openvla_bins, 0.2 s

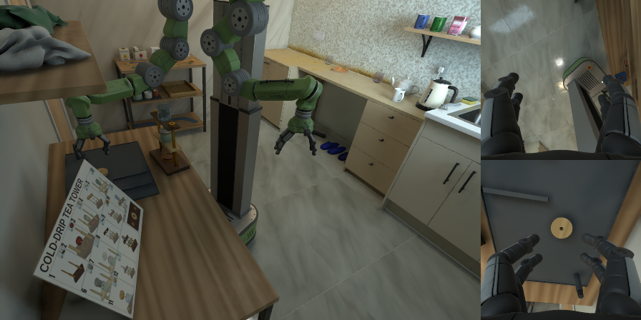R -635 -30 1144, -7 81 58, -79 31 -53, 65, tips 19 -41 147, 18 41 146, -18 41 146, -18 -40 147. L 222 -42 1059, -7 82 57, -100 -2 -8, 126, tips 18 74 147, 18 -74 147, -18 -74 147, -18 74 147. Base. Camera 791, 7 -82 -57

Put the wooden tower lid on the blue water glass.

129 131 126 128 127 128 132 128 128 128 128 128 128 128 128 128 128 128 128 128 128 128 128 128 128 255 128 128 128 128 128 128 128 128 128 128 128 128 128 128 128
